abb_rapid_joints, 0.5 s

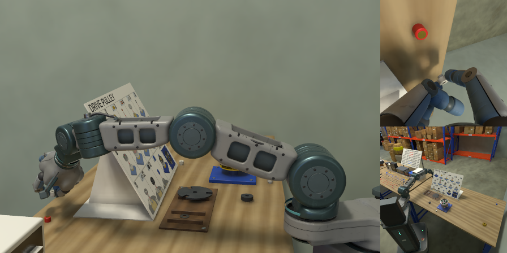R joints 24 17 64 40 41 35 13, 566 -631 56, -1 -71 -71, -1 -71 71, 53, tips 0 29 121, 16 0 160, 0 100 154, -16 0 160. Torso joints 534. Base. Camera 952 494 473, -59 -78 -21, -80 60 1
MoveAbsJ [24.0,17.2,63.6,40.2,41.4,35.4,12.9], vmax, fine, tool0;
g_MoveTo 52.8;
Set_thumb [0.0,28.7,120.7];
Set_index [16.0,0.0,160.1];
Set_middle [0.0,100.4,154.2];
Set_ring [-16.4,0.0,160.2];
Set_torso [534.3];
Set_base [0.0,0.0,0.0];

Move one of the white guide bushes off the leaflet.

MoveAbsJ [17.1,23.1,56.3,49.3,42.4,34.5,14.7], vmax, fine, tool0;
g_MoveTo 52.6;
Set_thumb [0.0,28.7,120.6];
Set_index [11.2,0.0,158.3];
Set_middle [0.0,100.5,154.3];
Set_ring [-10.6,0.0,157.8];
Set_base [0.1,0.0,0.0];
